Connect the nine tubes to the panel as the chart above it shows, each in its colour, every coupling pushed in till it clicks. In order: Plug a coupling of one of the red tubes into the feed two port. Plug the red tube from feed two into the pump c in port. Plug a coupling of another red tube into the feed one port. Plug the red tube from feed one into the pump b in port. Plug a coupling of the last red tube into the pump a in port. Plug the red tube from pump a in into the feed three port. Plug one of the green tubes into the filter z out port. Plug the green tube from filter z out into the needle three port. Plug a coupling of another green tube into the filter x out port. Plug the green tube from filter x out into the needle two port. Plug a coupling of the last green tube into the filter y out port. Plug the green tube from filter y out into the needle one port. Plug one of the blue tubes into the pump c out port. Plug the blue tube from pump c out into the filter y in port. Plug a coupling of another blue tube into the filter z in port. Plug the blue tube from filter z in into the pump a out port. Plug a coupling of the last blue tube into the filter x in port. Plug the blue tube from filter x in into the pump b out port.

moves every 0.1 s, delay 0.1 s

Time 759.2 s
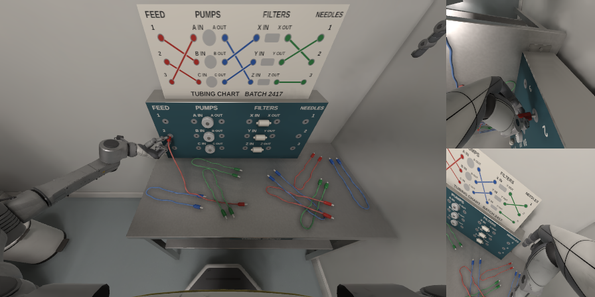C546 R597519319500600500499500600073t509490633i517612634m507547580r489544571e648512239 L431627385574483565474404505003t516463635i517437636m507452568r488453560e363594271 E500546

L500499505t501476491i504524490
Lt502472489i505527488
Lt502469487i502530485
Lt503466485i502533482
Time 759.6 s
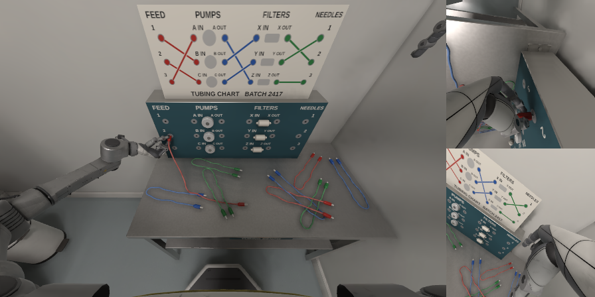C546 R597519319500600500499500600073t509490633i517612634m507547580r489544571e648512239 L431628386575483564474404505002t516462634i522437636m507452568r488453560e364594273 E500546

Lt504463482i506536480
Lt504462482
Lt504463482
Lt504463482
